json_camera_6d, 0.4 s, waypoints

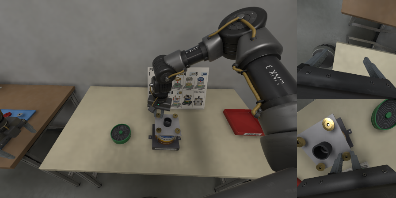R 54 87 640, 0 72 69, -97 -18 19, 25. L -563 195 528, 0 72 70, 5 -69 72, 110. Base. Camera 1520, 0 -72 -69
{"right": {"position": [0.054, 0.087, 0.640], "rotation": [-0.258, 0.671, -0.695, -0.966, -0.180, 0.185], "gripper": 0.025}, "left": {"position": [-0.563, 0.195, 0.528], "rotation": [-0.999, -0.035, 0.032, 0.047, -0.694, 0.718], "gripper": 0.110}, "base": [0.000, 0.000, 0.000]}

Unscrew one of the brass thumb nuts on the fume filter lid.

{"right": {"position": [0.053, 0.086, 0.638], "rotation": [0.680, 0.508, -0.528, -0.733, 0.472, -0.490], "gripper": 0.013}, "left": {"position": [-0.563, 0.196, 0.527], "rotation": [-0.999, -0.035, 0.031, 0.047, -0.695, 0.718], "gripper": 0.110}, "base": [0.000, 0.000, 0.000]}
